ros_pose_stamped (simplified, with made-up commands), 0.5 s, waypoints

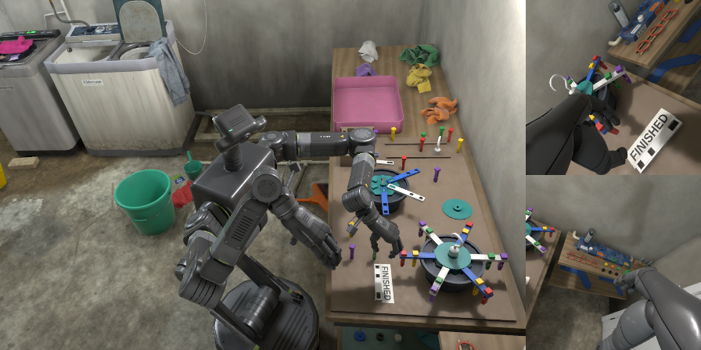R 433 -260 501, 0 0 -100, 100 0 0, 96, tips 15 -12 123, 21 106 124, 4 106 125, -13 107 122, -28 104 102. L 517 69 159, 0 1 -100, -100 -6 0, 33, tips 15 -23 124, 24 -71 125, 6 -71 125, -10 -40 66, -21 -39 60. Base. Camera 749 -856 1352, -44 61 -66, 86 50 -12
right_pose: {position: {x: 0.4331, y: -0.2602, z: 0.5006}, orientation: {x: -0.707, y: -0.707, z: 0.000, w: 0.001}}
right_gripper: {position: 0.0960}
right_thumb: {thumb_x: 0.0150, thumb_y: -0.0120, thumb_z: 0.1231}
right_index: {index_x: 0.0211, index_y: 0.1056, index_z: 0.1242}
right_middle: {middle_x: 0.0040, middle_y: 0.1063, middle_z: 0.1253}
right_ring: {ring_x: -0.0125, ring_y: 0.1067, ring_z: 0.1216}
right_little: {little_x: -0.0281, little_y: 0.1044, little_z: 0.1022}
left_pose: {position: {x: 0.5172, y: 0.0687, z: 0.1590}, orientation: {x: -0.728, y: 0.686, z: 0.005, w: 0.002}}
left_gripper: {position: 0.0332}
left_thumb: {thumb_x: 0.0149, thumb_y: -0.0228, thumb_z: 0.1243}
left_index: {index_x: 0.0236, index_y: -0.0710, index_z: 0.1251}
left_middle: {middle_x: 0.0060, middle_y: -0.0710, middle_z: 0.1254}
left_ring: {ring_x: -0.0098, ring_y: -0.0404, ring_z: 0.0664}
left_little: {little_x: -0.0211, little_y: -0.0389, little_z: 0.0596}
base: {forward: 0.0000, left: 0.0000, turn_left: 0.000}

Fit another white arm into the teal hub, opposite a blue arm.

right_pose: {position: {x: 0.4336, y: -0.2611, z: 0.5006}, orientation: {x: -0.707, y: -0.707, z: 0.000, w: 0.001}}
left_pose: {position: {x: 0.5277, y: 0.0112, z: 0.0790}, orientation: {x: -0.825, y: 0.565, z: 0.002, w: 0.001}}
left_gripper: {position: 0.0340}
left_thumb: {thumb_x: 0.0149, thumb_y: -0.0223, thumb_z: 0.1248}
left_middle: {middle_x: 0.0059, middle_y: -0.0711, middle_z: 0.1254}
left_ring: {ring_x: -0.0099, ring_y: -0.0405, ring_z: 0.0664}
left_little: {little_x: -0.0208, little_y: -0.0388, little_z: 0.0596}
base: {forward: -0.0001, left: 0.0001, turn_left: 0.000}
